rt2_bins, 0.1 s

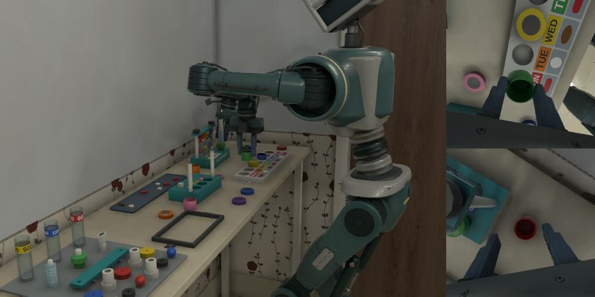R 632 -198 68, 13 22 -97, 83 -56 -1, 60. L 376 25 93, 0 1 -100, -98 -19 0, 37. Base. Camera -495 1487 557, 53 -81 -26, -84 -55 -1

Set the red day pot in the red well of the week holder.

0 128 128 128 128 127 128 115 132 109 126 128 128 128 176 128 128 128
